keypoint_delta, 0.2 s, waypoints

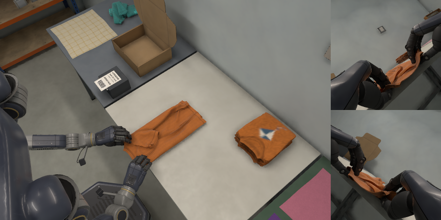R -187 1038 420, 30 64 71, 25 -77 59, 0, tips 16 46 120, 20 61 125, 4 61 124, -13 58 122, -28 60 109. L -259 1041 518, 76 65 9, -64 76 -8, 6, tips 16 -40 122, 21 -60 125, 4 -63 125, -13 -59 122, -28 -61 110. Base. Camera 1046, -7 83 55, 100 8 0

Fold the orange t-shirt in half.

R499497498500499500498506495t504531481i500472488m500486495r500496500l500497500 L498495499503495501495504500t501491497i500506498m500504498r500502500l500501500 B500500500
